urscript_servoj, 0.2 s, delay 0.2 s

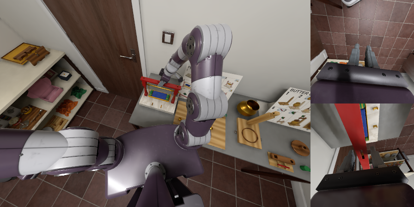R joints 5 19 17 110 -143 -31 84, 454 -152 271, 18 29 -94, -86 50 -1, 46. L joints 86 -5 34 117 0 34 -31, 81 463 279, 0 1 -100, -81 59 1, 20. Torso joints 842. Base. Camera 3 -12 858, 45 -10 -89, -21 -98 0
servoj([0.0806, 0.3270, 0.2954, 1.9113, -2.5032, -0.5328, 1.4731]) # right
rq_move(129) # right
servoj([1.4940, -0.0949, 0.5863, 2.0491, -0.0074, 0.5928, -0.5428]) # left
rq_move(200) # left
set_torso([0.842])
set_base([0.000, 0.000, 0.0000])

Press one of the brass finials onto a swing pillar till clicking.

servoj([0.1241, 0.2244, 0.3255, 1.9036, -2.5590, -0.5911, 1.5238]) # right
servoj([1.2990, -0.1011, 0.5613, 2.1844, 0.0069, 0.4855, -0.5988]) # left
rq_move(199) # left
set_torso([0.844])
set_base([0.000, 0.000, 0.0005])
